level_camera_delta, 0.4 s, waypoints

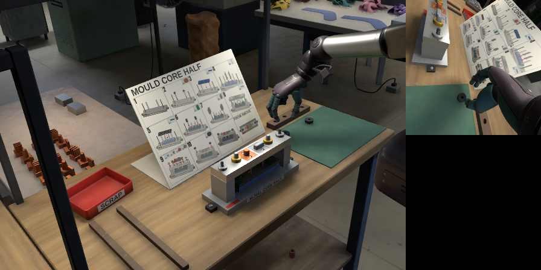R 228 623 1167, -1 100 -1, -99 -1 -13, 38, tips 15 20 124, 23 73 125, 6 74 125, -10 40 66, -22 39 60. Base. Camera 702, -3 50 86, 100 6 0

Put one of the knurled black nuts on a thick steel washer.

R504561505501498499500t500500500i500499500m500499500r499500500l500500500 B500500500
